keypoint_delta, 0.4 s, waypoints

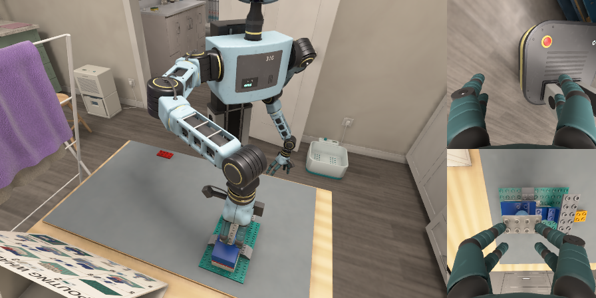R 48 538 347, 0 100 0, 35 0 94, 44, tips 19 -32 131, 19 28 130, -19 30 131, -19 -31 131. L 363 1031 1076, -16 98 -7, -89 -18 -42, 112, tips 19 66 131, 19 -66 131, -19 -66 131, -19 66 131. Base. Camera 1499, 2 62 78, 100 -3 0

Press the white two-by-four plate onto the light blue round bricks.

R503454510488500466513500534t500484500i500521501m500518500r500483500 L500500500500500500500500500i500500500m500500500r500500500 B500500500
